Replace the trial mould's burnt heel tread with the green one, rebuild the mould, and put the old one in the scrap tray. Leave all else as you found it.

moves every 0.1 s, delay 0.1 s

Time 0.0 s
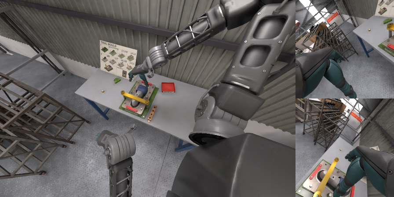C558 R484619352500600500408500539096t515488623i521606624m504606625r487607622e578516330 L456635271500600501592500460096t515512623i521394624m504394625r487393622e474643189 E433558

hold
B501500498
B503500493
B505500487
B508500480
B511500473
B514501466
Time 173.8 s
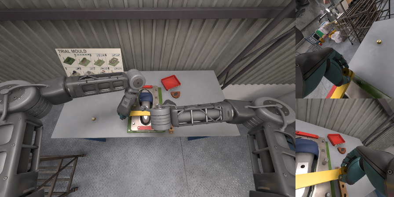C563 R522636296500600500557500582023t516527624i524564625m506565624r490543556e599582274 L469636295500600500549500587023t515473624i525436625m505434625r490457555e407567279 E500563

R500500499500451501500t500494500i500507500m499506500r500500501 L500500500500451500500t501506500i500493500m500494500r500500501
R500499499500448501500t499490499i499511500m500511500r500499505 L500499500500448500500t500509500i499489500m500490499r500501505
R500499499500449501500t499493500i499508500m501507501 L500499500500447500500t500507500i498492500r500503506
R500498500501455501500t499497500i500504500r500499505 L499499500500446500500t500503500m500496500r500503507e460503474
R500498500501461501500r500499505 L500500500500447499500r500501505
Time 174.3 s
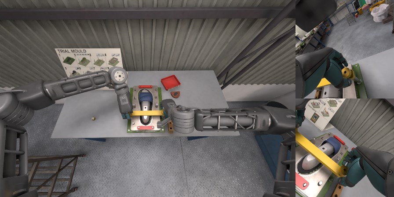C563 R522636296500600499477502597043t516518624i524575625m505575625r490542559e618575260 L469636295499600500464499593042t515482624i525426625m506424625r490459559e392569271 E500563

R500499500501466501500r500499505 L500500500500447499500m500501500r500500504
R500500500500471501500r500499504 L500500500500448500500m500501500
R500499500500475501500t500501500e504498494 L499499499500451500500r500500502e474487471
R500500501500477500500e503495497 L500499500500455500500
R500500501500478500500 L500499500500460500500
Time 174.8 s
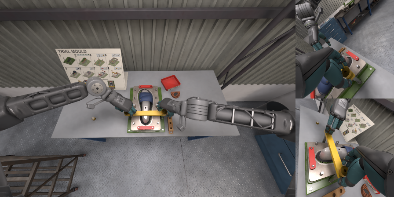C563 R522636295500600499425500566043t515518624i524575625m506575625r490541566e626572251 L469636295499600500402499522042t515482624i524425625m506424625r490460565e374567255 E500563

R501499501500478501500 L501499500500464499500
R501500500500476500500 L501500499500467499500
R500500500501471500500 L501500499500471500500
R500500501500467500500 L500500500500474500500
R500501501500463500500e488502515 L500500501500476500500
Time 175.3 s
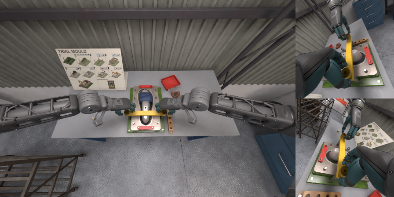C563 R522636296500600500403500525042t515518624i524575625m506575625r490541566e625571252 L469636294500600500410499457042t515482624i524425625m506424625r490460566e369562248 E500563

R500500500500459500500 L500500500500478500500
R500500500500456500500e478506523 L500499500500478500500
R500500499500452501500 L499500500500475500500
R499500500500448501500e467504529 L500500501500472500500
R500501500500447500500 L500501500500468500500e513502517
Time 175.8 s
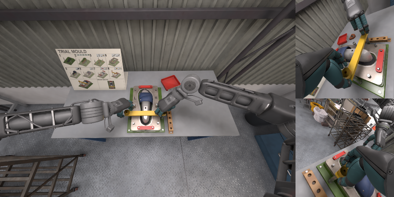C563 R523636296500600500414500449042t515518624i524575625m506575625r490541566e615574263 L469636295500600500437500422042t515482624i524425625m506424625r490460566e369564248 E500563

R500500501500447499500 L500500500500464500500
R500499501501446500500 L500499501500457500500
R500501500501446500500t500505500i500496500m501495500e461499520 L501501500499450501500t500495500i500504500m500505500e538506540
R501501500501447499500 L501501499500448501500
R501500501501450499500i500496500m500495500e468483514 L501500500500450501500m500505500e543509535
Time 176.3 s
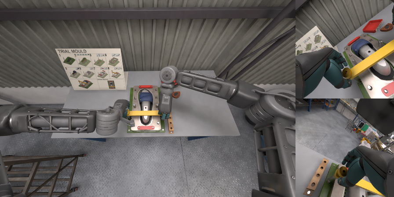C563 R522636296499600500497500400041t515519624i524575625m506574625r490541566e595574277 L469636295500600499507499400041t515481624i524425625m506425625r490460566e381566263 E500563

R500500500500459500500t500504500i500496500m500495500 L500500499500459501500t500496500i500504500m500505500e536503525
R500500500500471500500t500504500i500496500m500495500e482476505 L500500500500471501500m500505500e528494517
R500501499500486500500i500496500m500495500 L500500500500485500500t500497500i500504500m500505500
R500499500500496500500t499499500i500496500m500495500 L500500500t500496500i500504500m500505500
Ri500496501m500497500 Lt500501500m500505500
